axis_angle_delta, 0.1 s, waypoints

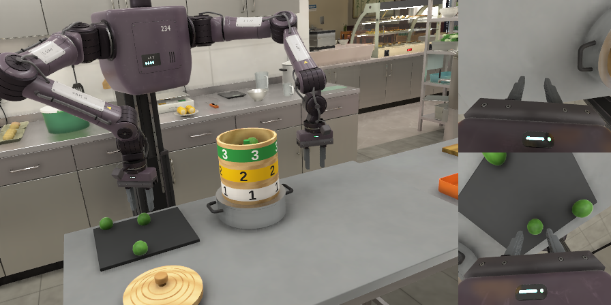R 285 -210 72, 0 0 -100, -78 -63 0, 48. L 517 323 104, 0 0 -100, -53 -85 0, 40. Base. Camera 1291 -611 584, -76 57 -33, 62 78 -8

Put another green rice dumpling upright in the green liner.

right position: 0.1 0.0 -2.3; rotation: 0.56 0.37 0.74 0.6
left position: 0.0 0.1 0.0; rotation: -0.37 -0.02 0.93 0.4
base: 0.0 0.0 0.0
